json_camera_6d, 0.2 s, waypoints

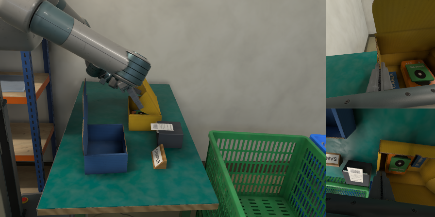R -108 -13 1329, 45 77 44, -10 -45 89, 3. L -132 -92 1516, 83 43 35, 17 41 -90, 3. Base. Camera 695, 9 -90 -43
{"right": {"position": [-0.108, -0.013, 1.329], "rotation": [-0.886, 0.446, 0.127, -0.099, -0.450, 0.888], "gripper": 0.003}, "left": {"position": [-0.132, -0.092, 1.516], "rotation": [0.528, -0.805, -0.270, 0.167, 0.410, -0.897], "gripper": 0.003}, "base": [0.000, 0.000, 0.000]}

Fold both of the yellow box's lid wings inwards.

{"right": {"position": [-0.111, -0.008, 1.331], "rotation": [-0.865, 0.480, 0.147, -0.099, -0.450, 0.887], "gripper": 0.003}, "left": {"position": [-0.136, -0.085, 1.518], "rotation": [0.495, -0.818, -0.292, 0.165, 0.419, -0.893], "gripper": 0.003}, "base": [0.000, 0.000, 0.000]}
